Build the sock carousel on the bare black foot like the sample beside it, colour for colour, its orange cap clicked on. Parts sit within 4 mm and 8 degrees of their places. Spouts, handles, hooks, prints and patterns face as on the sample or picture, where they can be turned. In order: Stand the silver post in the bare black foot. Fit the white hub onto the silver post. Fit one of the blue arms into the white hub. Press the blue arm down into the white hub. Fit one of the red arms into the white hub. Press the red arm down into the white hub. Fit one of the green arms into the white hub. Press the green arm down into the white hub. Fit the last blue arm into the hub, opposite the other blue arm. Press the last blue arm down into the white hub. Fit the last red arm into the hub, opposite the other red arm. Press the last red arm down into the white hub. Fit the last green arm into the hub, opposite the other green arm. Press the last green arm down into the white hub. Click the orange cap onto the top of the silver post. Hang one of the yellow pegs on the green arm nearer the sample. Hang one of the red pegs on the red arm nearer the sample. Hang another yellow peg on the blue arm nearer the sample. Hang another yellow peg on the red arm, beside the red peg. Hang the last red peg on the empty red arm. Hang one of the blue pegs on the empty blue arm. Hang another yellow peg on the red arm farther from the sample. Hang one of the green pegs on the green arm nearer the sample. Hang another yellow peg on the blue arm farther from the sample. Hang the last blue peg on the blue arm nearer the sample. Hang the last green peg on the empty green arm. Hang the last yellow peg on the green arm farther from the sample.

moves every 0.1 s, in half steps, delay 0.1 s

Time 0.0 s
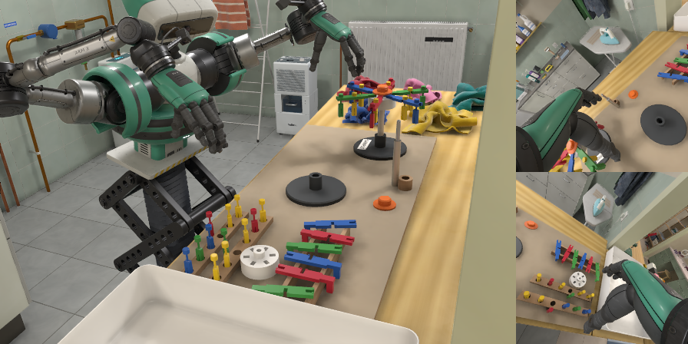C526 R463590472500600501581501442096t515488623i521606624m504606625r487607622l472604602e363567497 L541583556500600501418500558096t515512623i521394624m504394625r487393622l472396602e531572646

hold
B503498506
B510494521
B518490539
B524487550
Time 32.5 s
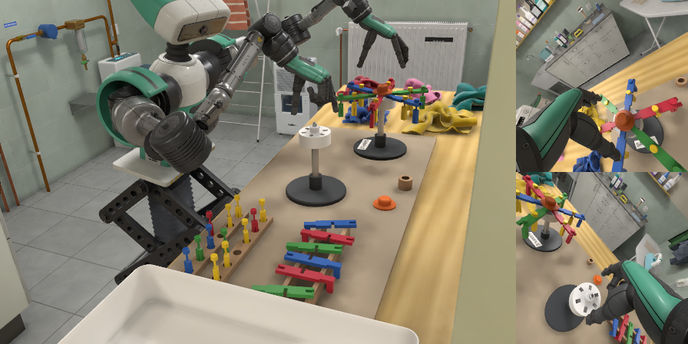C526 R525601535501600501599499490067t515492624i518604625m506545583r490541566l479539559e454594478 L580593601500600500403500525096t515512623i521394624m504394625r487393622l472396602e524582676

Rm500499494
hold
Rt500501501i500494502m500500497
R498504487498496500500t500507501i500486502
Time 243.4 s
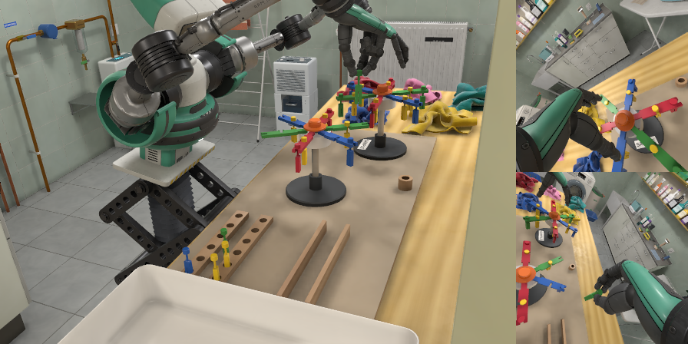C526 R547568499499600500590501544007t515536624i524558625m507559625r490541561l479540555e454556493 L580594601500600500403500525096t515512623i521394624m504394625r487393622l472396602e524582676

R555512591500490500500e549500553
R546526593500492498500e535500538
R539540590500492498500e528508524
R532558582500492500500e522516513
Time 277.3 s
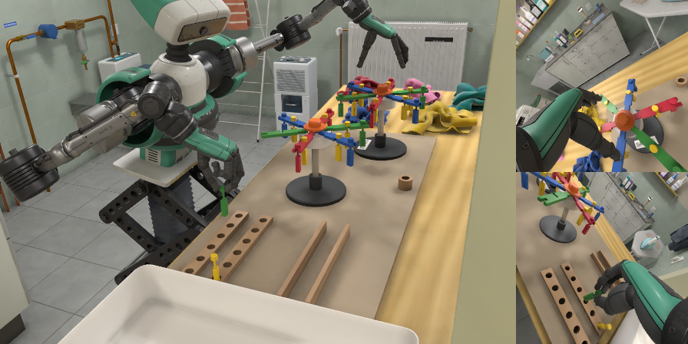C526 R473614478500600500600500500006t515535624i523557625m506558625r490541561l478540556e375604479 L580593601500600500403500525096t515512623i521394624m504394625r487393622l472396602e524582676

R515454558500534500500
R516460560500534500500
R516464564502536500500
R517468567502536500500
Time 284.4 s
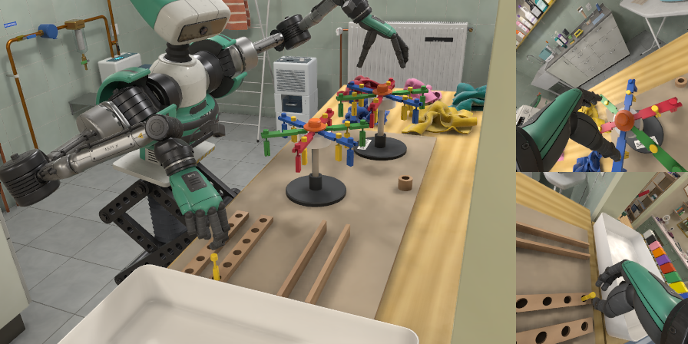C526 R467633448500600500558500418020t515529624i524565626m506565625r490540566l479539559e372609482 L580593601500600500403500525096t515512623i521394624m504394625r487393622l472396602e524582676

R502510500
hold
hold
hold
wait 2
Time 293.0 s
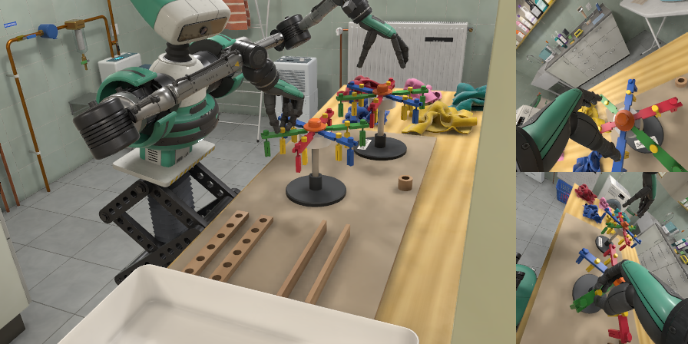C526 R505610533497600501575502566012t515533624i524560625m506561625r491541561l478540555e422580469 L580593601500600500403500525096t515512623i521394624m504394625r487393622l472396602e524582676

Ri500505500l500500502
hold
Rr499500502l500500502
R500490500
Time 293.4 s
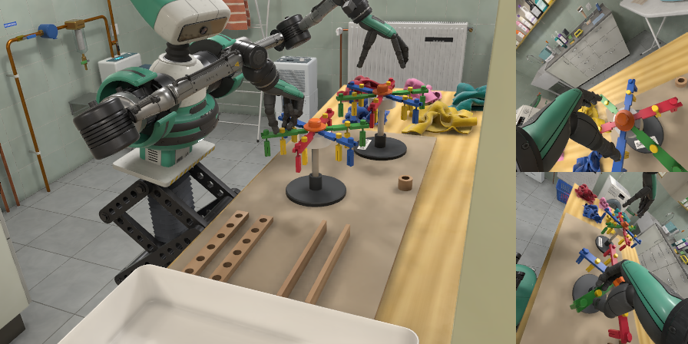C526 R505610533497600501575502566021t515529624i524565625m506565625r490541563l478540557e422580469 L580593601500600500403500525096t515512623i521394624m504394625r487393622l472396602e524582676

R500474500r500500502
R500454500i500499500l501499501e503480505
R498436500r500499501e507474507
R498434502r500499501e513476509
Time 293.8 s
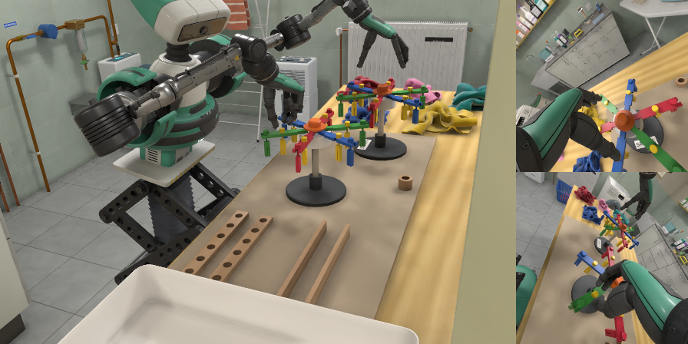C526 R505603532497600501575502566021t515529624i524565625m506565625r490541565l479540559e423577470 L580593601500600500403500525096t515512623i521394624m504394625r487393622l472396602e524582676

R500448502l500500501e511478508
R500470500
R500488500
hold
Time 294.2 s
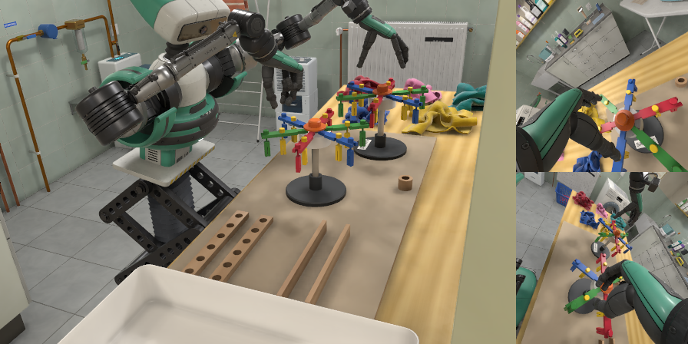C526 R505594533497600501575502566020t515529624i524564625m506565625r490540566l479539560e424574471 L580594601500600500403500525096t515512623i521394624m504394625r487393622l472396602e524582676

hold
R493498486500504500500t500494500i500506500m500506500
R486494471500508500500t500489500i500512500m500511500
R475492450500516500500t500484500i500516500m500516500
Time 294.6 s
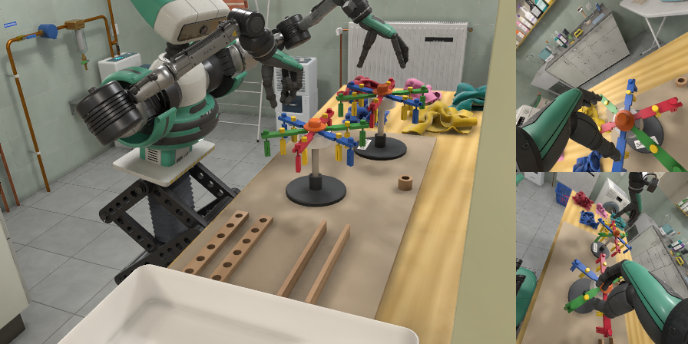C526 R504593531497600501576502565027t515526624i524568625m506568625r490540566l479539560e422575470 L580594601500600500403500525096t515512623i521394624m504394625r487393622l472396602e524582676

R466490434500522500500t501483500i500517500m500517500
R459490420500526498500t501486500i500513500m500514500
R457490412498528498500t500491500i500508500m500508500
R455494407498528500500
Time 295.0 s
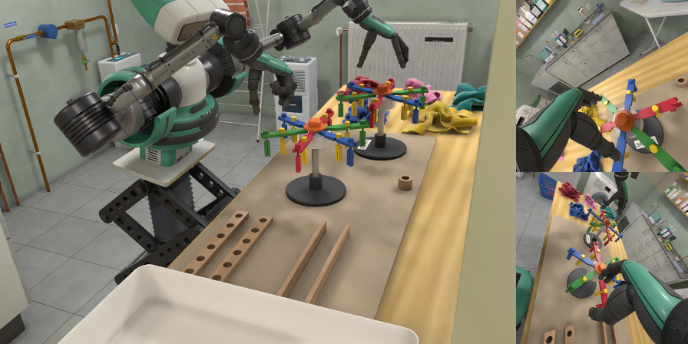C526 R497592516498600501586501551065t515507624i524587626m506588625r490540566l479539560e408581469 L580593601500600500403500525096t515512623i521394624m504394625r487393622l472396602e524582676

R455498409498528500500
R459504418498526500500
R465508432498522500500
R477514452498516500500
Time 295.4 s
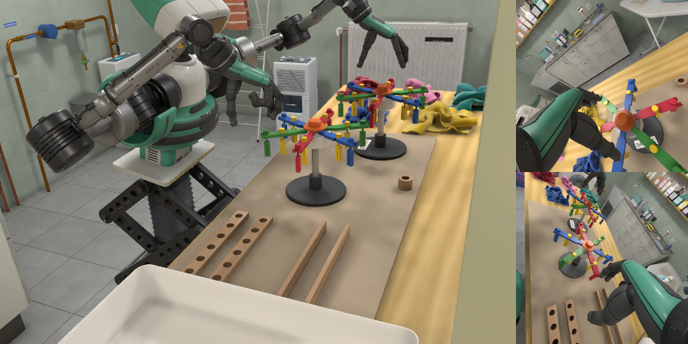C526 R488592497499600501595500532070t515504624i524589626m506589625r490540566l479539560e395588470 L580593601500600500403500525096t515512623i521394624m504394625r487393622l472396602e524582676

R487518475500512500500
R496512491
hold
R500500500
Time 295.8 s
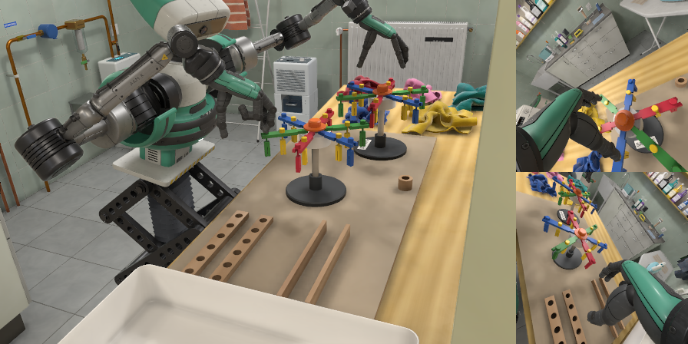C526 R485594492500600501597500526070t515504624i524589626m506589625r490540566l479539560e392590470 L580593601500600500403500525096t515512623i521394624m504394625r487393622l472396602e524582676

hold
hold
hold
hold
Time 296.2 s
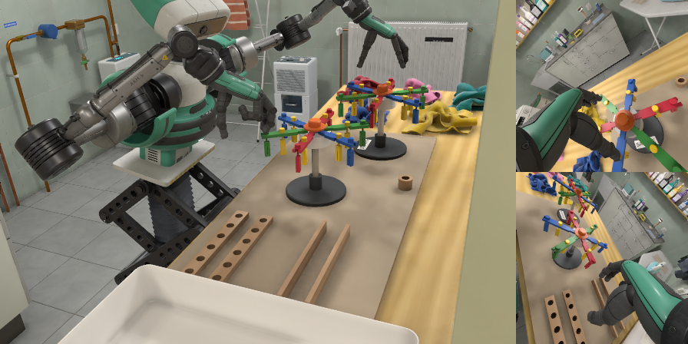C526 R485594492500600501597500526070t515504624i524589626m506589625r490540566l479539560e392590470 L580593601500600500403500525096t515512623i521394624m504394625r487393622l472396602e524582676

hold
hold
hold
hold
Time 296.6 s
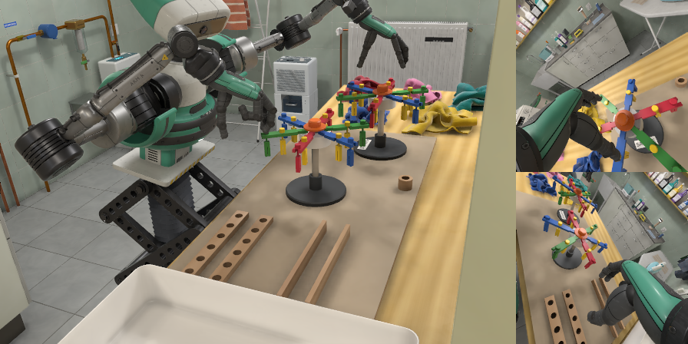C526 R485594492500600501597500526070t515504624i524589626m506589625r490540566l479539560e392590470 L580593601500600500403500525096t515512623i521394624m504394625r487393622l472396602e524582676

done
